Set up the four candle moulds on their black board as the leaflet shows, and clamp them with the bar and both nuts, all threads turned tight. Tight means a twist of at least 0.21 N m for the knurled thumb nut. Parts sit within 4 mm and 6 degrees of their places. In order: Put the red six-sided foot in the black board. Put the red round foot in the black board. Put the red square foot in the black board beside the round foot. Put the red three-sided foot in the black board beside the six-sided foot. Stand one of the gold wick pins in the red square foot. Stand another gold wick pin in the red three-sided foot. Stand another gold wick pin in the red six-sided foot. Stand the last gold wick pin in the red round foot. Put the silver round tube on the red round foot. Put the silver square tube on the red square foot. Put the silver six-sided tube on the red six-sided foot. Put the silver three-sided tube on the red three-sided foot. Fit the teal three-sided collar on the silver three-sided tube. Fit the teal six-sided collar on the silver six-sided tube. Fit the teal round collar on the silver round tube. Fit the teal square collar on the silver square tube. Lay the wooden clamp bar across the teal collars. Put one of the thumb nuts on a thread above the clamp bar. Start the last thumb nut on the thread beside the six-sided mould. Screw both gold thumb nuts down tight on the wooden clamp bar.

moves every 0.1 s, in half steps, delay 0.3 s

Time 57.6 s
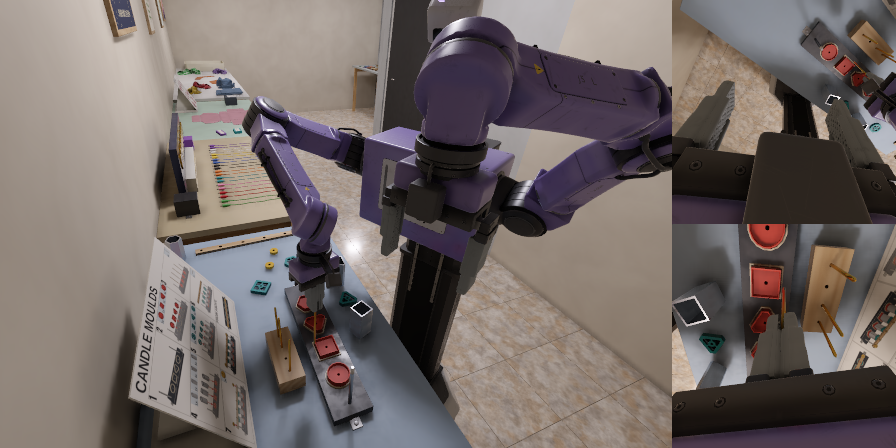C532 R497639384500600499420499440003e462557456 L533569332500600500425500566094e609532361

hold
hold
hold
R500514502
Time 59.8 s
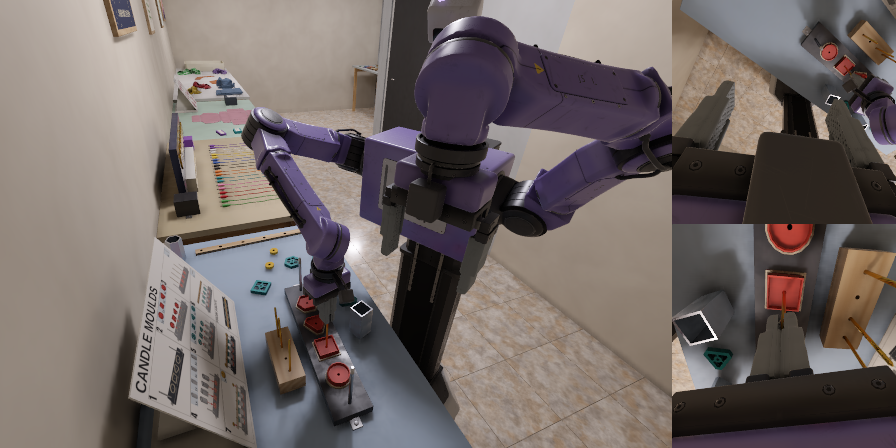C532 R502652387501600499420500440008e462562452 L533569332500600500425500566094e609532361

R500460498
R492446491500496500500
R480444481500492500503
R458456461500484500500
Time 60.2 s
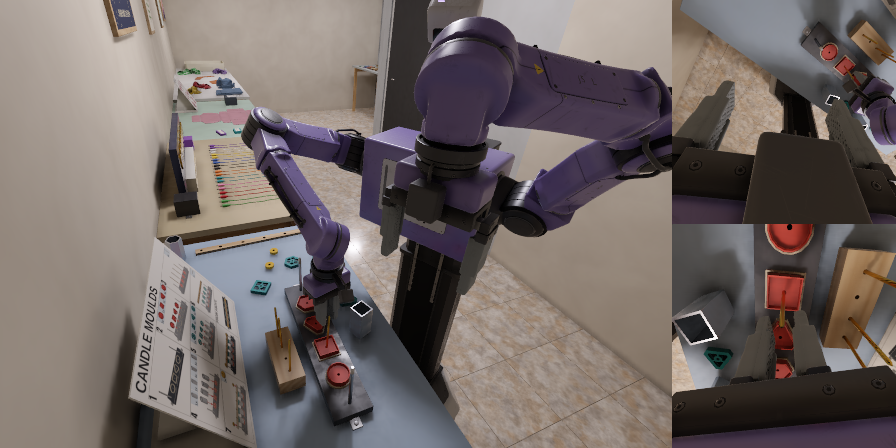C532 R502651387501600499420500440021e462562453 L533569332500600500425500566094e609532361

R438474440502476502500
R419490423502470502500
R411498414502466502500
R421500423500470502500
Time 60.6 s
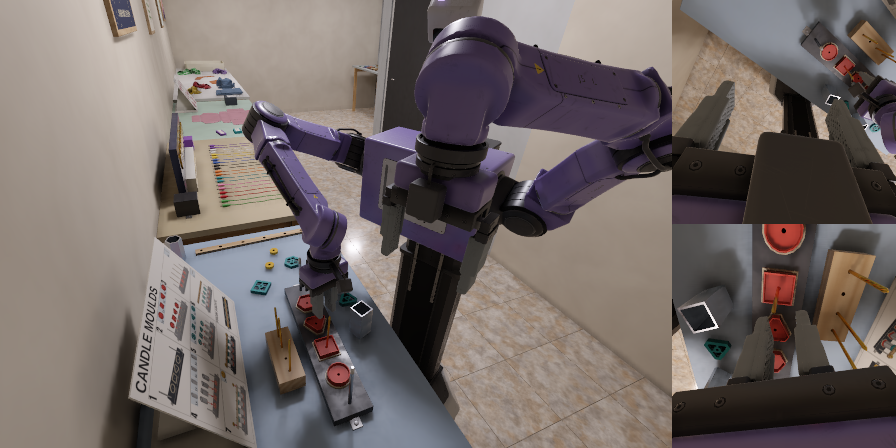C532 R500643384501600498422500437024e462559454 L533569332500600500425500566094e609532361

R438500440500476502503
R461500464
hold
hold
